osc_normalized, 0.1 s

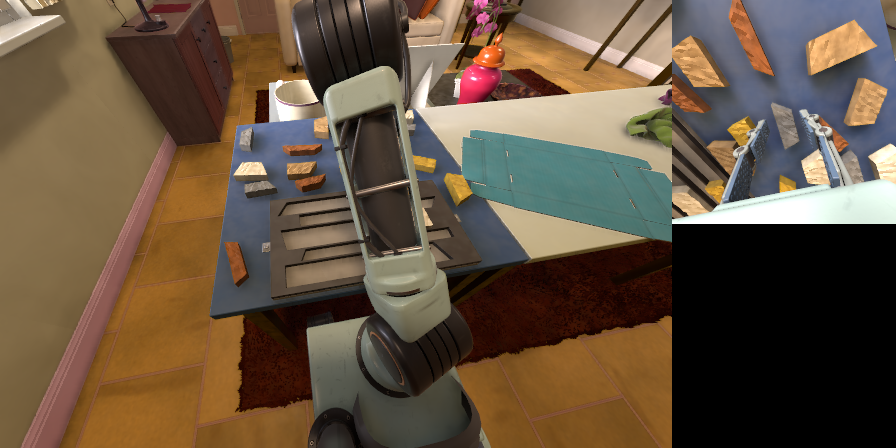R 597 -17 868, 0 0 -100, 97 -26 0, 56. Base. Camera -8 122 1252, 58 -10 -81, -18 -98 0

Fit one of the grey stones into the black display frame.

[-0.001, -0.005, -0.038, 0.000, 0.000, 0.000, 0.31, 0.000, 0.000, 0.000]
